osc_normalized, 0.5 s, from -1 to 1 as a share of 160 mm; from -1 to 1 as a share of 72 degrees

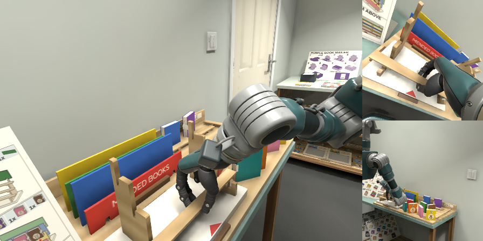R 406 73 79, -1 4 -100, 100 -6 -2, 22, tips 15 27 124, 24 64 126, 6 65 124, -11 43 56, -22 42 50. Base. Camera 219 344 373, 59 -74 -34, -79 -61 -5

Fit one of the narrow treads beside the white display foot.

[-0.001, -0.004, 0.036, -0.002, 0.002, 0.001, 0.33, -0.007, -0.056, 0.002, 0.001, 0.053, 0.002, 0.001, 0.036, 0.001, 0.001, -0.004, 0.007, 0.000, 0.000, 0.000, 0.000, 0.000, 0.000]
